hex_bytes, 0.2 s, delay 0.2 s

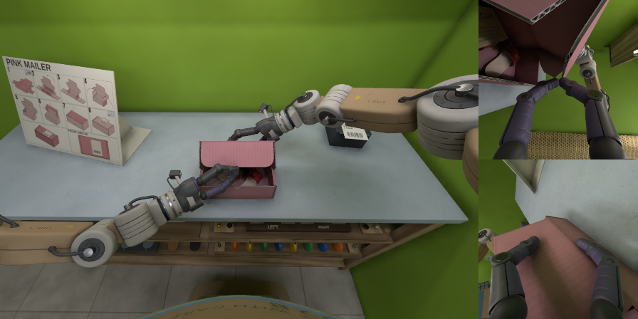R -9 430 403, -82 57 -7, 53 79 30, 61, tips 0 -39 146, 0 39 147. L -14 392 283, 83 3 56, -1 -100 6, 0, tips 0 8 146, 0 -5 145. Base. Head 0 50. Camera 532, 0 77 64, 100 0 0

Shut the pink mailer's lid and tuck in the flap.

7F980B8058027F47EE8A780080080080080080083780D8278F08036C9D4980083B7F98007C87FF800800800800800
